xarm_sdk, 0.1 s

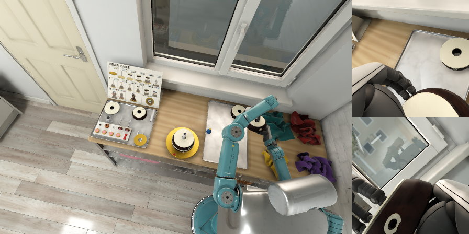R 594 52 225, 38 92 -7, 92 -38 0, 35, tips 15 13 124, 15 81 125, 6 44 67. L 606 82 258, -16 -40 -90, -34 -84 43, 56, tips 15 -11 124, 24 -82 125, 7 -82 126. Base. Camera -80 502 1263, 49 5 -87, 23 -97 7
right.set_servo_cartesian([594.3, 52.3, 224.7, -176.6, -85.8, 64.2])
right.set_gripper_position(309)
right.move_thumb(14.5, 12.7, 124.0)
right.move_index(15.2, 81.4, 125.1)
right.move_middle(6.4, 43.8, 67.3)
left.set_servo_cartesian([606.3, 82.5, 257.9, 154.8, -0.1, -21.9])
left.set_gripper_position(495)
left.move_thumb(15.2, -11.2, 124.2)
left.move_index(23.7, -81.7, 125.3)
left.move_middle(6.7, -82.4, 125.8)
base.move(0.0, 0.0, 0.0)

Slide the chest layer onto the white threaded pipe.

right.set_servo_cartesian([594.2, 52.4, 225.2, -176.7, -85.8, 64.3])
right.set_gripper_position(344)
right.move_thumb(15.3, 10.3, 124.1)
right.move_index(15.2, 84.4, 125.1)
right.move_middle(6.4, 43.8, 68.3)
left.set_servo_cartesian([606.1, 82.3, 258.0, 154.8, -0.1, -21.9])
left.set_gripper_position(496)
left.move_thumb(14.6, -11.5, 124.2)
left.move_index(23.7, -81.3, 125.2)
left.move_middle(6.7, -82.1, 125.8)
base.move(-2.6, 7.5, -0.3)
